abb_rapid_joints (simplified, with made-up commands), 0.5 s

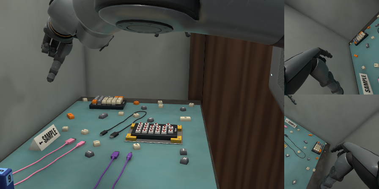R joints 54 141 -48 128 121 -47 12, 440 -446 286, 0 0 -100, 100 0 0, 71, tips 17 -13 122, 29 105 124, 6 44 75, -13 40 67. L joints 88 63 -85 107 53 -24 26, 672 10 228, 51 -12 -85, -40 84 -36, 71, tips 17 13 122, 29 -105 123, 6 -44 75, -13 -40 67. Torso joints 574. Camera 243 672 348, 26 -93 -26, -96 -27 0
T_ROB_R: MoveAbsJ [53.9,140.5,-48.5,127.6,120.6,-46.9,12.4], v10, fine, tool0;
T_ROB_R: g_MoveTo 70.8;
T_ROB_R: Set_thumb [16.8,-13.0,121.8];
T_ROB_R: Set_index [29.0,104.9,123.5];
T_ROB_R: Set_middle [5.6,43.8,74.8];
T_ROB_R: Set_ring [-13.1,39.9,67.2];
T_ROB_L: MoveAbsJ [87.6,62.6,-85.0,107.4,52.8,-23.6,25.7], v10, fine, tool0;
T_ROB_L: g_MoveTo 70.8;
T_ROB_L: Set_thumb [16.9,12.9,121.9];
T_ROB_L: Set_index [29.0,-105.0,123.5];
T_ROB_L: Set_middle [5.6,-43.8,74.8];
T_ROB_L: Set_ring [-13.1,-40.0,67.1];
Set_torso [573.9];

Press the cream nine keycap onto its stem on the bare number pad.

T_ROB_R: MoveAbsJ [53.9,140.5,-48.4,127.6,120.6,-47.0,12.4], v10, fine, tool0;
T_ROB_R: g_MoveTo 70.9;
T_ROB_R: Set_thumb [16.8,-12.7,121.9];
T_ROB_R: Set_index [29.1,104.9,123.5];
T_ROB_R: Set_middle [5.6,43.8,74.7];
T_ROB_R: Set_ring [-13.3,40.0,67.9];
T_ROB_L: MoveAbsJ [90.2,55.2,-83.5,106.4,64.6,-47.3,46.7], v150, fine, tool0;
T_ROB_L: g_MoveTo 70.9;
T_ROB_L: Set_thumb [16.8,12.6,122.0];
T_ROB_L: Set_index [29.1,-105.0,123.5];
T_ROB_L: Set_middle [5.6,-43.8,74.7];
T_ROB_L: Set_ring [-12.9,-39.2,67.4];
